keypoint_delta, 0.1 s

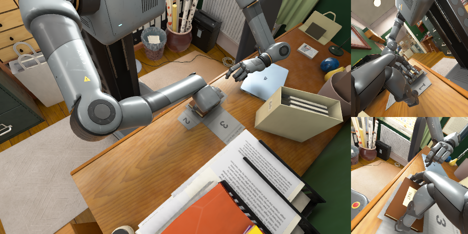R 187 682 453, -12 98 16, 72 -2 69, 96, tips 17 -21 117, 30 115 119, 6 114 121, -19 114 117. L 318 635 549, -47 85 -25, 74 53 40, 41, tips 17 -7 117, 27 -85 119, 6 -44 75, -13 -40 67. Base. Camera 1378, 7 88 47, 100 -8 0

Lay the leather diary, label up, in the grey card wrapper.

R500502498t499525507i501490504m500491502r499491503 L500500500503502502496497498t500500500i500500500m500500500r500499499 B500500500
